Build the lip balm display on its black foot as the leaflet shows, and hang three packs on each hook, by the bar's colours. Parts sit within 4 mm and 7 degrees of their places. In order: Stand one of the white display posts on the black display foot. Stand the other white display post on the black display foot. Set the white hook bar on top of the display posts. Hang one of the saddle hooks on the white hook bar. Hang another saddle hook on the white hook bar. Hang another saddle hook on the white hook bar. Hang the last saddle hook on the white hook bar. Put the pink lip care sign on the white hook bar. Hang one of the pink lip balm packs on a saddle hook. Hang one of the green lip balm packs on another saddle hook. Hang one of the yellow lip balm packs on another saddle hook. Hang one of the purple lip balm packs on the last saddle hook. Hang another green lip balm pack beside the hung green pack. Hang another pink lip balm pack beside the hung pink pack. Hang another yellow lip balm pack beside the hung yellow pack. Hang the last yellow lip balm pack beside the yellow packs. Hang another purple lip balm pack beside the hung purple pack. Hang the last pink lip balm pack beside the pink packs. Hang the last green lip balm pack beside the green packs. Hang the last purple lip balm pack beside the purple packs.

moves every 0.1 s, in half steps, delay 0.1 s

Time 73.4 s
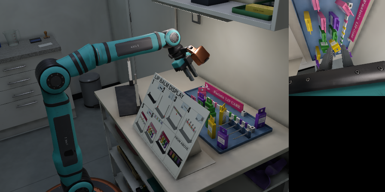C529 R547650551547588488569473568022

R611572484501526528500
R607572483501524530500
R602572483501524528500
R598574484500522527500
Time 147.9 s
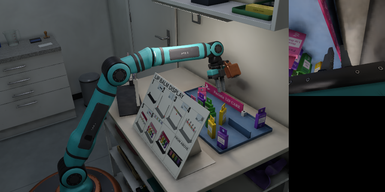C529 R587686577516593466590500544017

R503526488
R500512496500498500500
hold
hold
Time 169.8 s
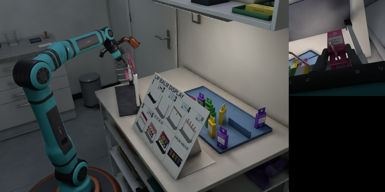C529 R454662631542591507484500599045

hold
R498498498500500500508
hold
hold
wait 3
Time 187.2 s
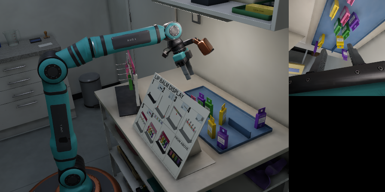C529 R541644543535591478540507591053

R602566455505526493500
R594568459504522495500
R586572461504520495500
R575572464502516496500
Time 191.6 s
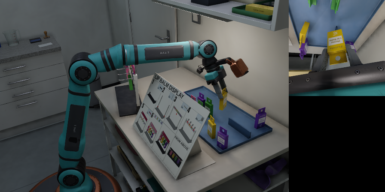C529 R574660527534591474560500580045

R402418550500490500500
R393428554500488500500
R386434557501488502500
R382436557501488502500
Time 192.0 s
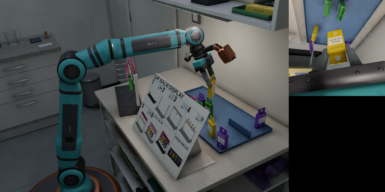C529 R559646535535591476556500583045

R378436559501488502500
R380438560501488502500
R378438561499486503500
R379438559501486502500
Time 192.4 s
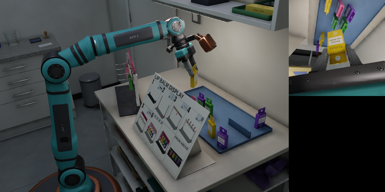C529 R539636544536591479549501587045

R379438559501486502500
R378440560501488502500
R378442560499488503500
R376446560499486503500
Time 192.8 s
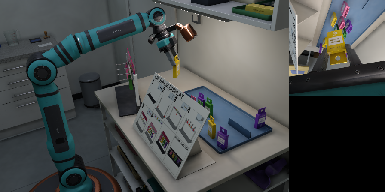C529 R520626554537591482542501591045

R375450558499484503500
R371456559497484503500
R371462559495484504500
R369470561495484504500
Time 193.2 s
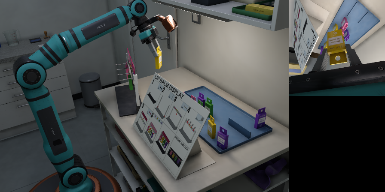C529 R499617564538591484534502594045

R368474560495484504500
R367480559494484506500
R367484557493482506500
R367494560491482506500
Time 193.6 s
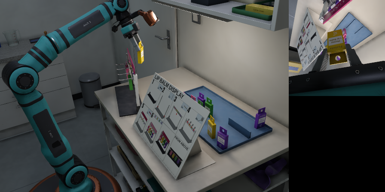C529 R477613575538591484526507596045

R366502560493480504500
R370518564493480504500
R376534567496478503500
R389556569498476502500
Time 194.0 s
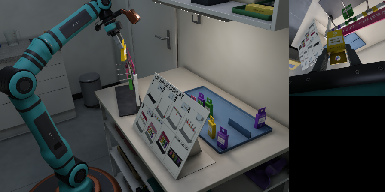C529 R455613585538591483514512598045

R406576571502476502500
R431600568508476501500
R453616566512476499500
R472626558516478498500
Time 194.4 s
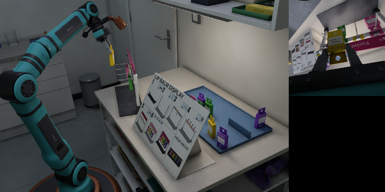C529 R438624596539591488501512599045

R485628554516480498500
R493624548514482499500
R498614542512484499500
R503596530510488499500
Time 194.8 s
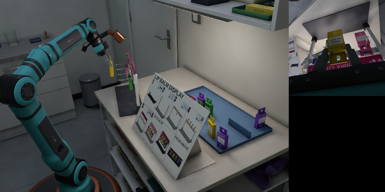C529 R435645606541591500489504599045

R507576519
R505548509
hold
hold
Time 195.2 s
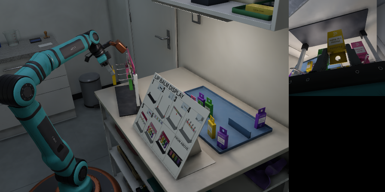C529 R436660610541591506484501599045

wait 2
R500498498
R502498498
R516496501
R532494503500500498500
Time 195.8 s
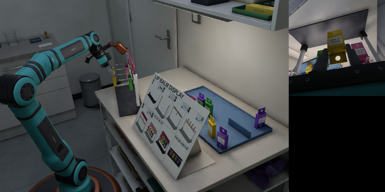C529 R436661610541591507484500599045

R550498506
R563500508
R571502510
R573500510
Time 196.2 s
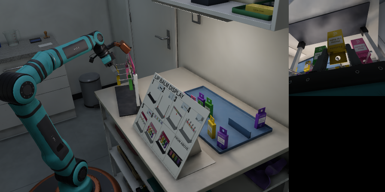C529 R443660611542591507484500599045

R567500509
R556500507
R536500504
R518500501
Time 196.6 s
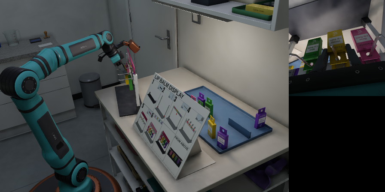C529 R455661613542591507484500599045

hold
hold
hold
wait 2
R498498498
